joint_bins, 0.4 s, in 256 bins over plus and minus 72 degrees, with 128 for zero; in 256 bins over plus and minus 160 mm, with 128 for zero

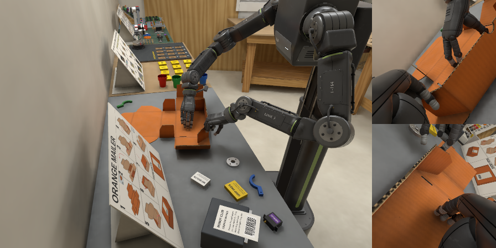R joints 53 21 -87 71 88 -40 -48, 484 4 814, 1 0 -100, 9 100 1, 81, tips 13 -10 103, 18 89 104, 3 89 105, -11 90 102, -24 88 86. L joints -5 42 -38 121 -3 -49 44, 402 150 854, 20 -5 -98, -94 27 -21, 14, tips 14 -19 104, 14 -55 104, 5 -37 60, -8 -33 53, -18 -33 48. Torso joints 820. Base. Camera 497 975 1463, 1 -82 -57, -100 -1 -1

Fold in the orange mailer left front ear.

128 128 128 128 128 128 128 255 128 128 128 128 128 128 128 128 128 128 128 128 128 128 128 130 115 121 126 117 119 129 110 128 132 128 127 118 129 128 128 129 128 128 129 128 128 129 128 128 128 128
